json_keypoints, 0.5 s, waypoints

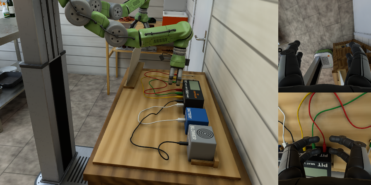R 558 -50 69, -8 -14 -99, 1 99 -14, 22, tips 18 -19 131, 18 19 131, -18 18 130, -18 -19 131. L 298 613 167, -14 13 -98, 95 -25 -17, 126, tips 18 74 147, 18 -74 147, -18 -74 147, -18 74 147. Base. Camera 518 -1112 535, -11 89 -44, 99 13 3
{"right": {"points": [567.3, -33.0, 187.2, 557.7, -70.8, 71.9, 558.0, -29.6, 65.9], "thumb": [18.1, -18.8, 130.7], "index": [18.4, 18.9, 131.0], "middle": [-18.4, 18.5, 130.5], "ring": [-18.4, -18.8, 131.0]}, "left": {"points": [314.5, 596.7, 285.0, 367.9, 594.5, 155.1, 228.5, 631.2, 179.4], "thumb": [18.4, 74.0, 146.6], "index": [18.4, -74.1, 146.5], "middle": [-18.4, -74.1, 146.5], "ring": [-18.4, 74.0, 146.5]}, "base": [0.0, 0.0, 0.000]}

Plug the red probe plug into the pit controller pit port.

{"right": {"points": [554.5, -53.1, 203.5, 544.6, -73.9, 83.9, 545.5, -32.3, 83.8], "thumb": [18.1, -19.3, 130.8], "index": [18.4, 18.9, 131.1], "middle": [-18.4, 18.2, 130.4], "ring": [-18.4, -18.8, 130.3]}, "left": {"points": [313.9, 595.8, 285.7, 367.3, 593.7, 155.8, 228.0, 630.3, 180.1]}}
